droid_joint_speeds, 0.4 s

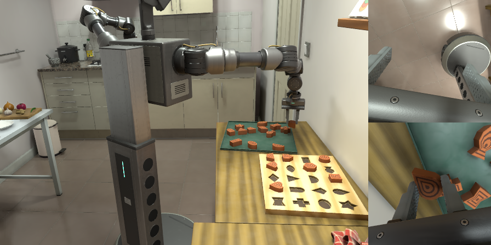R joints 89 47 -110 68 -70 7 92, 571 -480 868, 0 0 -100, -35 94 0, 34. L joints -11 123 7 118 -68 25 129, 371 517 1096, 0 0 -100, 0 -100 0, 110. Torso joints 755. Base. Camera -938 -1059 1433, 71 62 -34, 65 -76 -5

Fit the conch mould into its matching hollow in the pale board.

[0.06, 0.60, -0.04, 0.54, 0.04, -0.17, -0.58, 0.78, 0.00, 0.00, 0.00, 0.00, 0.00, 0.00, 0.00, 0.00, 0.000, 0.000, 0.000, 0.000]
